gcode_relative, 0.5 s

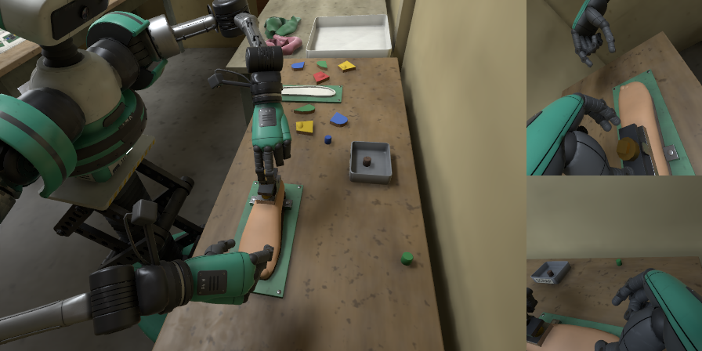R 489 -250 144, 1 77 -64, 100 -1 0, 33, tips 15 14 124, 15 79 126, 6 44 74, -10 40 66, -21 40 59. L 474 -44 135, -1 -2 -100, -23 97 -1, 56, tips 15 -12 125, 24 -82 126, 6 -83 126, -10 -41 66, -22 -39 60. Base. Camera 626 -513 595, -23 68 -70, 97 22 -11

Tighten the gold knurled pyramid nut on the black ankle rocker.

T1 G91 G1 X0.0 Y0.0 Z0.0 A0.0 B0.0 C0.0 S32.9
T2 G91 G1 X-3.9 Y43.4 Z51.6 A-6.9 B17.9 C35.2 S59.9
